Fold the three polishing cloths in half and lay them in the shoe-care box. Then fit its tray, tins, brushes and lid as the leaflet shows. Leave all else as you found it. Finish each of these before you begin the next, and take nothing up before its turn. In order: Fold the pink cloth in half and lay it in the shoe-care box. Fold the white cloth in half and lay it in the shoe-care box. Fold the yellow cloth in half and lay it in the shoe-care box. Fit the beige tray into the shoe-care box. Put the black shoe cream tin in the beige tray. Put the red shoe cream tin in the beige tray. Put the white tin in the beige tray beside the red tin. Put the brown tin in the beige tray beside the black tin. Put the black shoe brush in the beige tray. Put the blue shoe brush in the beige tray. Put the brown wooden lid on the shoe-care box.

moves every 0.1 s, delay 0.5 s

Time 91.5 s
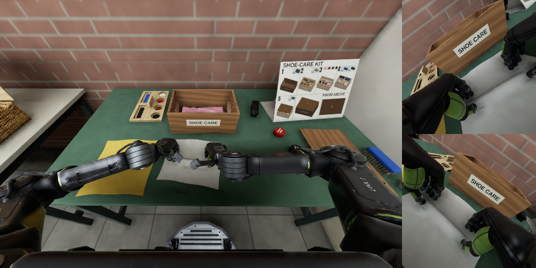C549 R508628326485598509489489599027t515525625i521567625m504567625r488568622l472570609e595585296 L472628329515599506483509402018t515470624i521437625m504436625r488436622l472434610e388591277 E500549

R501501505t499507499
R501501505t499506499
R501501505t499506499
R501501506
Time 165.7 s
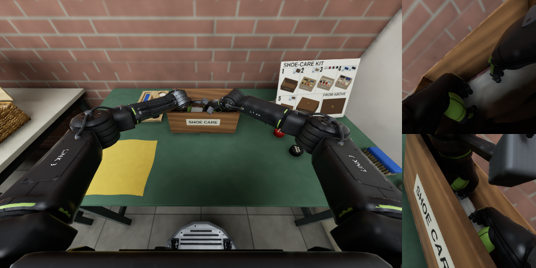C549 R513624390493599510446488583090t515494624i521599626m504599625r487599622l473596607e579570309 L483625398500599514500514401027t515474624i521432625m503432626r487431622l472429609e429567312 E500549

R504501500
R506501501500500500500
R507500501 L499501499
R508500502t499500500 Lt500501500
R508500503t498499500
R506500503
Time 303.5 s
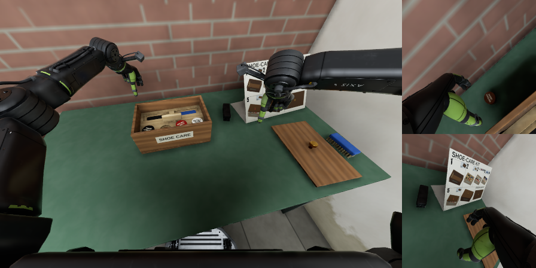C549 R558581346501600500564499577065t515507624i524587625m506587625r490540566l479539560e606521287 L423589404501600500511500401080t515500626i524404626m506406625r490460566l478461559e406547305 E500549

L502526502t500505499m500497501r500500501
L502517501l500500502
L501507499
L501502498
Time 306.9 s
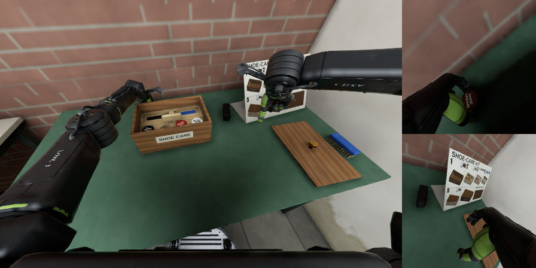C549 R558581346501600500564499577065t515507624i524587625m506587625r490540566l479539560e606521287 L426627412500600501520501402050t515486625i523421626m506422626r490460567l478461560e428567312 E500549

Lt501481497i499508499r500500497
L500496498i499509499m500510498r500500497l501499497
L500487498r500500497
L500476498r500500497l500500498
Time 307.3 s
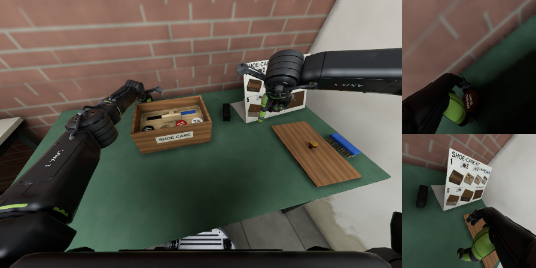C549 R558581346501600500564499577065t515507624i524587625m506587625r490540566l479539560e606521287 L426627412500600501520501402048t515487625i524424626m506423625r490460567l478461560e428567312 E500549

L500464497r500500497l500500498e486479500
L501456496e485474499
L502453494500502499500r500499497l500499498
L504454490499505499500
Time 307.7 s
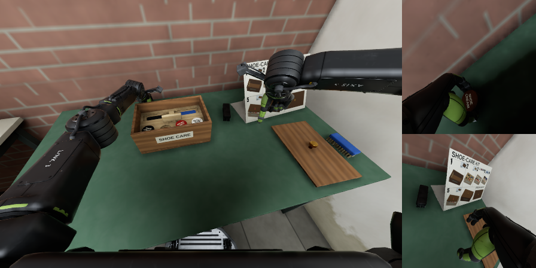C549 R558581346501600500564499577065t515507624i524587625m506587625r490540566l479539560e606521287 L426627412500600501520501402045t515484624i524424625m506424625r490460563l479461557e428566312 E500549

L504453489499506500500
L505456488500506500500r499499499l500499498
L507463486500507500500
L509471483499510500500
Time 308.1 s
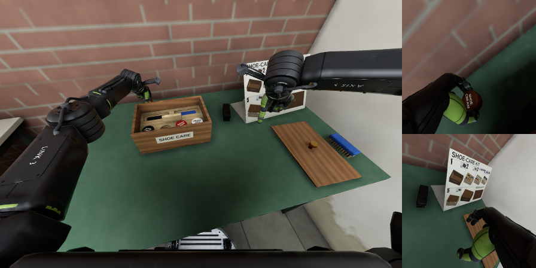C549 R558581346501600500564499577065t515507624i524587625m506587625r490540566l479539560e606521286 L426614412499600501521501402045t515485624i524425625m507424625r490460559l479460554e421559311 E500549

L511482479499513499500r500499499e481491489
L513490476500514499500
L514495474500515500500
L515496473500516500500
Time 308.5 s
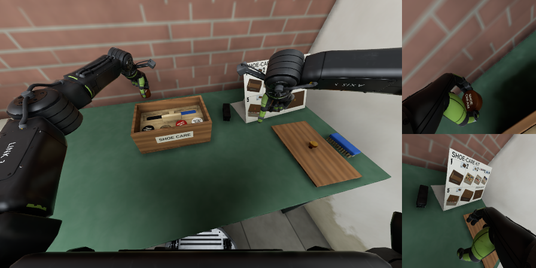C549 R558581346501600500564499577065t515507624i524587625m506587625r490540566l479539560e606521287 L428594408500600501513501401045t515485624i524425625m507424625r490459557l478459552e413549308 E500549

L515497473500517500500
L515498474500517500500
L515498474499516499500
L515498474499516499500
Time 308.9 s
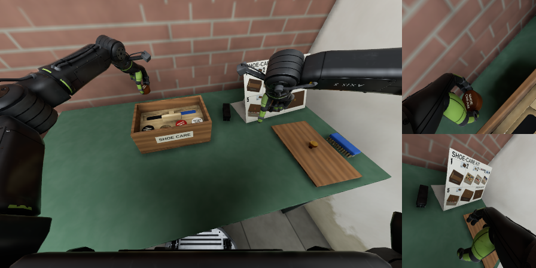C549 R558581346501600500564499577065t515507624i524587625m506587625r490540566l479539560e606521287 L432586399500600500496500400045t515485624i524425625m507424625r490458556l478458551e404545303 E500549

L515498474500517500500
L516499474500517500500e491501492
L516500475499516500500
L515500476499516500500
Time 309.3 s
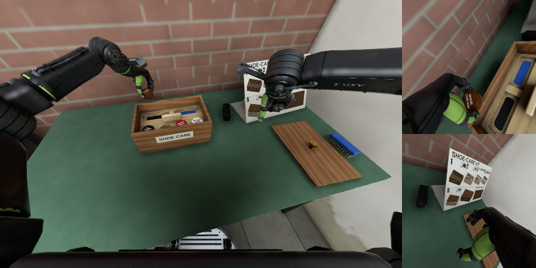C549 R558581346501600500564499577065t515507624i524587625m506587625r490540566l479539560e606521287 L439585388499600501471501404045t515485624i524425625m507424625r490458556l478458551e396546298 E500549

L515502476500516500500
L515502476500516499500
L515502476500516499500
L515502476499516500500
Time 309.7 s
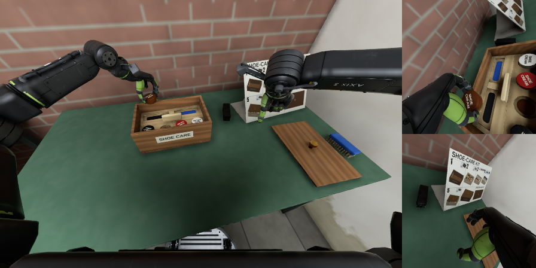C549 R558581346501600500564499577065t515507624i524587625m506587625r490540566l479539560e606521287 L445586377500600501449500414045t515485624i524425625m507424625r490458556l478458551e391548294 E500549

L515503477499515500500
L513504480500513500500
L510506484500510499500t502482497r500499500
L507506488500507499500
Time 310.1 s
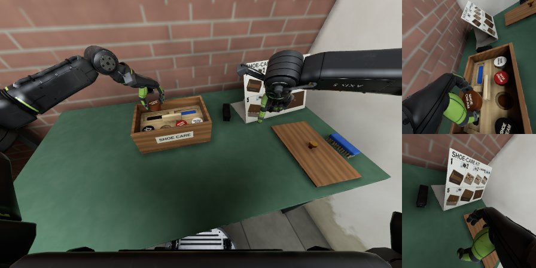C549 R558581346501600500564499577065t515507624i524587625m506587625r490540566l479539560e606521287 L452587367500600501430500429045t515485624i524425625m507424625r490458556l478458551e388550291 E500549

L504504493
hold
hold
hold
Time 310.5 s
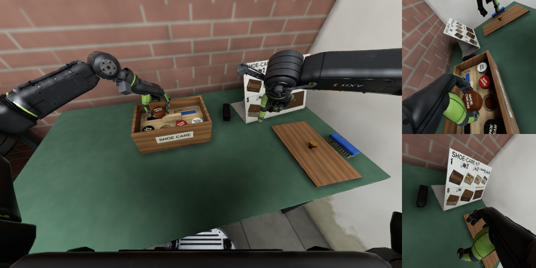C549 R558581346501600500564499577065t515507624i524587625m506587625r490540566l479539560e606521287 L458589358500600500416500446045t515485624i524425625m507425625r490458556l478458551e387552290 E500549

hold
hold
hold
hold
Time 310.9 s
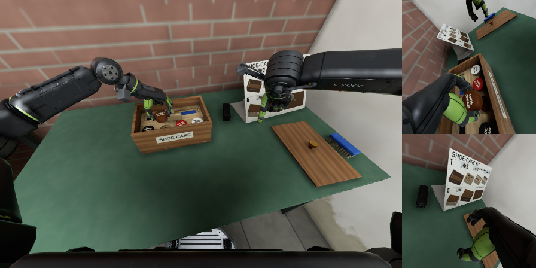C549 R558581346501600500564499577065t515507624i524587625m506587625r490540566l479539560e606521287 L460591355501600500413501451045t516485624i524425625m507425625r490457556l478458551e387553290 E500549

L501504500e501499502
L501511500499500500500e502502502
L501517500e502506502
L502521500499500501500e503508503
L501523500e503509503
L500522499e501510500
L500516498e500508499
L500509499e500502500
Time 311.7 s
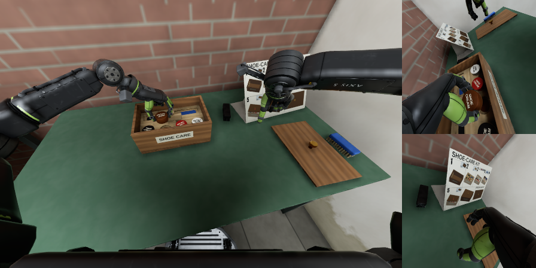C549 R558581346501600500564499577065t515507624i524587625m506587625r490540566l479539560e606521287 L460593355501600500413500451045t516485624i524425625m507425625r490457556l478458551e387553290 E500549

L500506499
hold
hold
hold
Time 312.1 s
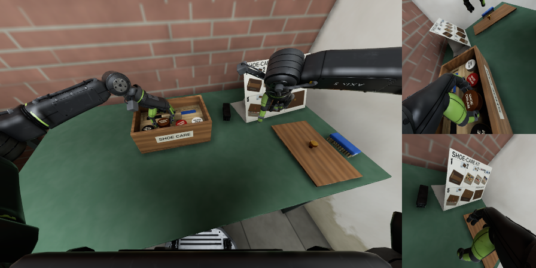C549 R558581346501600500564499577065t515507624i524587625m506587625r490540566l479539560e606521287 L460603355500600498413499451045t516485624i524425625m507425625r490457556l478458551e387557291 E500549

L500499498
hold
L500500498t500482497
L500501498
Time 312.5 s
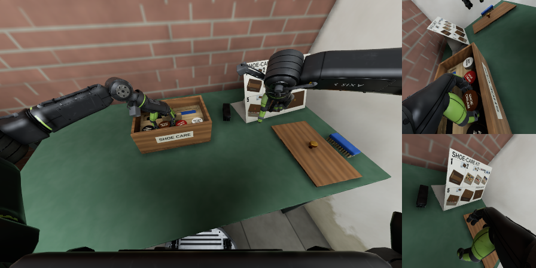C549 R558581346501600500564499577065t515507624i524587625m506587625r490540566l479539560e606521287 L460606355500600499413499451045t516485624i524425625m507425625r490457556l478458551e387558291 E500549

L500502499
L500502499
L500501499
L500500499
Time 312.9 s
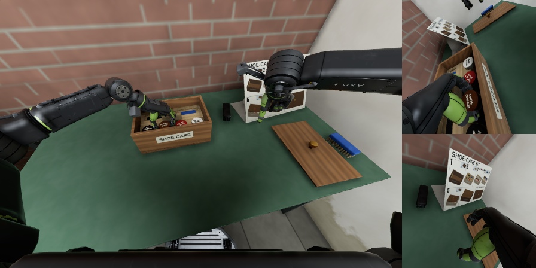C549 R558581346501600500564499577065t515507624i524587625m506587625r490540566l479539560e606521287 L460606355500600499413499451045t516485624i524425625m507425625r490457556l478458551e387558290 E500549

hold
hold
Lt500486498i499506499m500507498
Lt500495500i500502500m500502500
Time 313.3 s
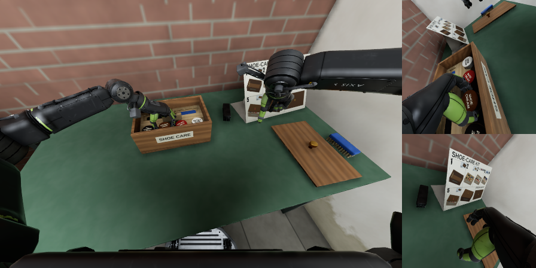C549 R558581346501600500564499577065t515507624i524587625m506587625r490540566l479539560e606521287 L460607355500600499413499451045t515485624i524425625m507425625r490457556l478458551e387558290 E500549

Lt500501500i500499500m500499500
Lt500503500i500497500m500497500
Lt500503500i500496500m500496500
Lt500503500
Lt500501500i500497500m500498500r500502504l500501501
Lt500499500m500499500r500501504l501502505
Lr500503504l500501504
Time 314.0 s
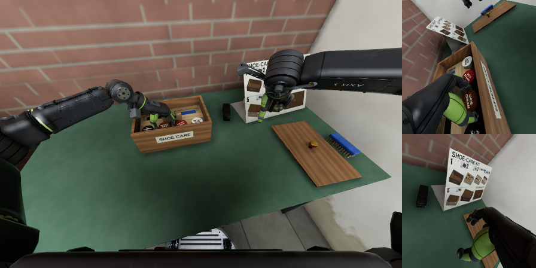C549 R558581346501600500564499577065t515507624i524587625m506587625r490540566l479539560e606521287 L460608355500600499413499451047t515486625i524424626m507424625r490457556l478458551e387559290 E500549

Lr500501505l500501503
Lr500501505l500500502
L500496499
L500492499r500500503l501501504
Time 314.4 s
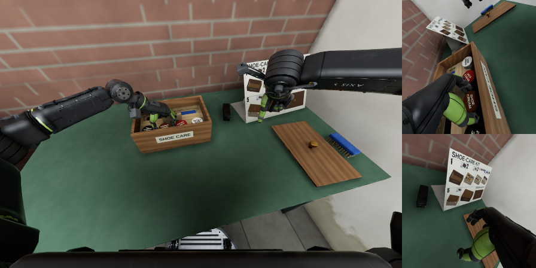C549 R558581346501600500564499577065t515507624i524587625m506587625r490540566l479539560e606521287 L460607355500600499413499451054t515489624i524420626m507420625r490458557l478459551e387559290 E500549

L500486499t500494500i500503500m500503500r500500501l501501503
L500480499t500492499i499504499m500504499r500500499l500500501
L500467499t500495500i499502500m500502500r500500499
L498457500500501500500t500503500i500498500m500497500l500500501
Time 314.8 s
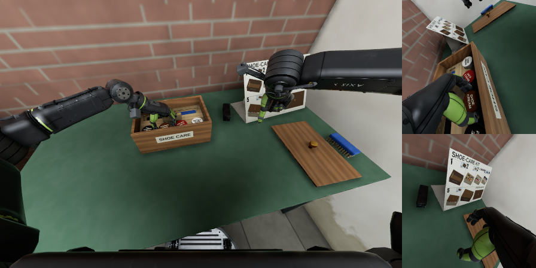C549 R558581346501600500564499577065t515507624i524587625m506587625r490540566l479539560e606521287 L460607355500600499413499451053t515488624i524419626m507420625r490460563l478460556e387558290 E500549

L491459508500503499500t500508500i500495500m500495500r500500501
L483468518500505500500t500508500i500495500m500495500
L476476527500506500500i500497500
L473481531500507500500i500498500m500498500
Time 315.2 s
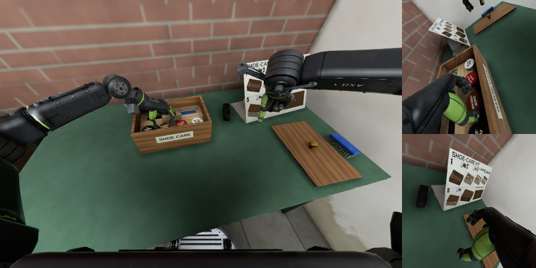C549 R558581346501600500564499577065t515507624i524587625m506587625r490540566l479539560e606521287 L460602355500600499413499451046t515483624i524422625m507422625r490460566l479461559e387557290 E500549

L473485530500508500500e520491517
L476486527501507500500t500501500m500499500
L482488520501505500500
L489492512501503500500
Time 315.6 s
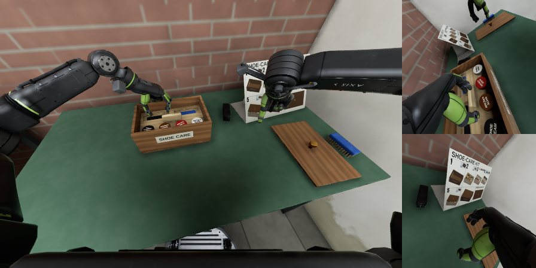C549 R558581346501600500564499577065t515507624i524587625m506587625r490540566l479539560e606521287 L456586359500600499411500455055t515488624i523418625m507418625r490460566l479461560e389552292 E500549

L494496506
hold
L500499499500500501500
hold
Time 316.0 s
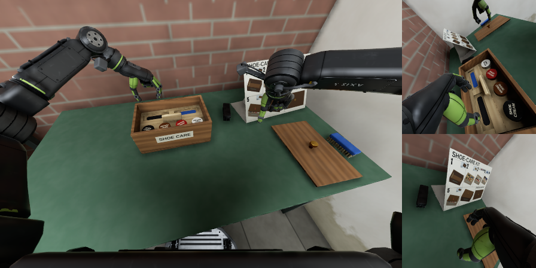C549 R558581346501600500564499577065t515507624i524587625m506587625r490540566l479539560e606521287 L445579372501600499407500465059t515490624i523416625m507416625r490460566l479461560e396548298 E500549

B500500501
B500500509
B500500525
B500500542
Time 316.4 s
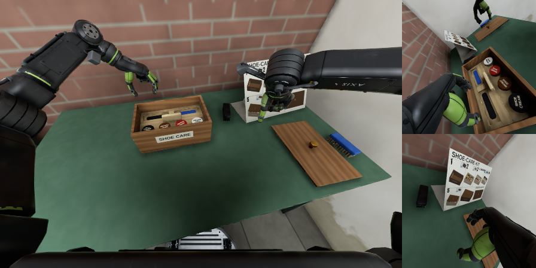C549 R558581346501600500564499577065t515507624i524587625m506587625r490540566l479539560e606521287 L442577376501600500406501467059t515491624i523416625m507416625r490460566l479461560e400547301 E500549

B500500555
B500500564
B500500567
B500501563
